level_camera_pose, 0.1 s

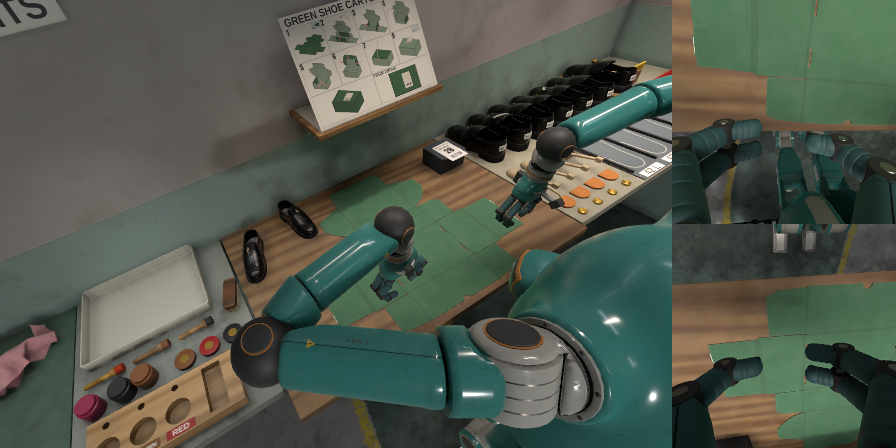R 386 673 638, -13 99 3, -87 -10 -49, 38, tips 0 -28 129, 12 27 131, -12 27 131. L 63 663 450, 7 99 13, 86 -13 50, 38, tips 0 28 130, 12 -27 131, -12 -27 131. Base. Camera 824, -10 70 71, 99 14 0
R596668410487599503413490451038t500500500i500500500m500500500 L516666363507599513586487550038t500500500i500500500m500500500 B500500500

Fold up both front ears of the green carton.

L515665363505599514588489546038t500499499
